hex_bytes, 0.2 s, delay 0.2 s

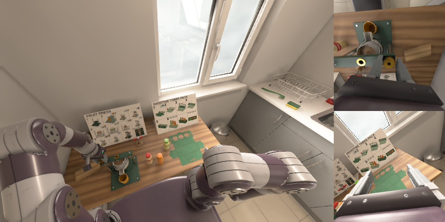R 289 660 309, -8 29 95, 96 29 -1, 94. L -385 670 259, 0 100 1, -100 0 -9, 37. Base. Camera 876, 0 71 71, 100 0 0

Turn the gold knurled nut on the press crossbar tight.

8008008008008008000008017F67F77EB7F329F9AB800800800
